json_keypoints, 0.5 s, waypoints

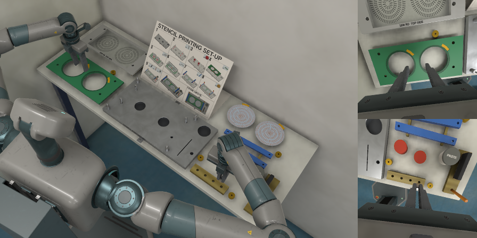R 387 -428 89, 1 1 -100, -10 -100 -1, 9. L 611 407 92, 0 0 -100, -19 -98 0, 56. Base. Camera -203 -545 1339, 50 26 -83, 46 -89 0
{"right": {"points": [385.9, -428.6, 208.6, 388.0, -413.7, 88.7, 385.2, -442.1, 88.5]}, "left": {"points": [611.2, 406.4, 211.7, 604.1, 369.4, 91.5, 618.6, 444.2, 91.8]}, "base": [0.0, 0.0, 0.000]}

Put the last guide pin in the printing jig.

{"right": {"points": [460.5, -238.6, 234.2, 461.3, -228.0, 114.3, 460.4, -248.0, 114.2]}, "left": {"points": [611.8, 406.9, 210.9, 604.7, 369.9, 90.8, 619.2, 444.7, 91.1]}, "base": [0.0, -0.1, 0.000]}
